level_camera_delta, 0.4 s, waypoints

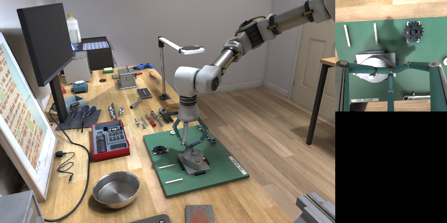R 52 566 826, 0 100 0, 29 0 96, 7, tips 0 -8 166, 9 6 167, -9 4 167. Base. Camera 605, -2 43 90, 100 5 0

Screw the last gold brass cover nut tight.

R500501500500397499509t500495500i503502500m496502500 B500500500
